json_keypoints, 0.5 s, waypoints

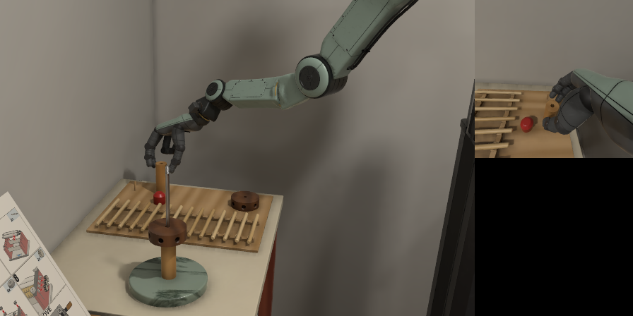R 699 -232 100, 15 38 -91, 92 -38 0, 50, tips 19 22 149, 31 90 150, 8 91 150, -13 48 80. Camera 246 1213 712, 15 -92 -36, -98 -17 3
{"arm": {"points": [680.5, -277.2, 209.2, 666.6, -218.7, 99.7, 731.3, -245.2, 99.6], "thumb": [19.4, 21.6, 148.5], "index": [30.7, 90.4, 149.7], "middle": [8.2, 90.8, 149.7], "ring": [-13.3, 48.4, 79.6]}}

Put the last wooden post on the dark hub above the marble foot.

{"arm": {"points": [680.7, -276.7, 184.8, 667.1, -218.6, 75.0, 731.6, -245.2, 75.1], "thumb": [19.0, 21.6, 149.0], "index": [30.4, 90.4, 150.4], "middle": [8.2, 90.8, 150.4], "ring": [-13.3, 48.3, 79.6]}}
